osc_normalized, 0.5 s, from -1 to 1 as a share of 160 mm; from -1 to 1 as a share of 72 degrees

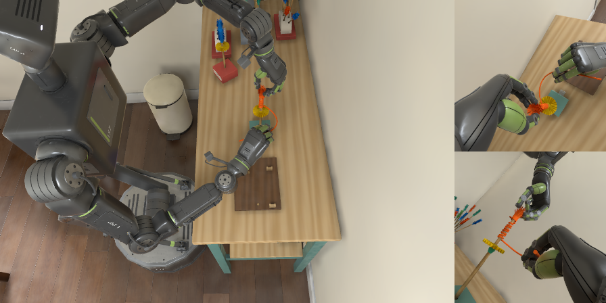R 541 46 175, 59 67 -44, 29 33 90, 0, tips 15 43 124, 23 49 125, 6 48 125, -10 43 56, -22 42 51. L 534 133 279, -32 15 -94, -84 41 35, 15, tips 15 -32 124, 24 -61 125, 6 -63 125, -10 -40 61, -21 -40 55. Base. Camera 471 -515 1056, -6 48 -87, 100 -2 -8

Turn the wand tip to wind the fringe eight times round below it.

[-0.003, 0.026, 0.005, 0.000, 0.000, 0.000, 1.00, 0.000, 0.000, 0.000, 0.000, 0.000, 0.000, 0.000, 0.000, 0.000, 0.000, 0.000, 0.000, 0.000, 0.000, 0.000, 0.001, 0.008, 0.000, 0.002, -0.001, 0.783, 0.99, 0.004, -0.012, -0.006, 0.000, 0.000, 0.000, 0.002, 0.008, -0.001, 0.001, -0.006, -0.015, -0.006, -0.005, -0.021, 0.000, 0.000, 0.000]
